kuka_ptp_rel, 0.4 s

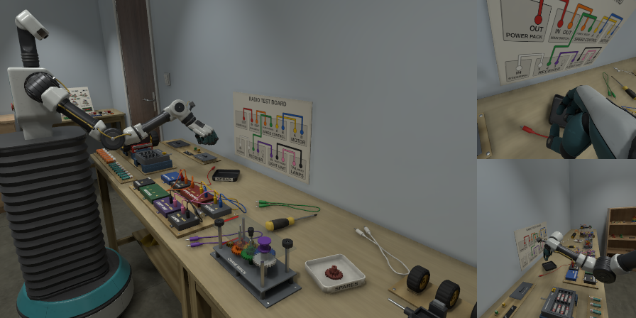R joints 40 21 76 1 -78 50, 625 -439 135, 22 16 -96, 61 -79 0, 8, tips 17 30 106, 18 64 108, 6 44 74, -10 41 66, -22 39 59. Torso joints 341. Base. Camera -67 -1724 533, 53 79 -31, 82 -56 -3

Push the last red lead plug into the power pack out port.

PTP_REL {A1 -3.34, A2 -1.58, A3 -6.90, A4 -1.71, A5 10.02, A6 1.77}
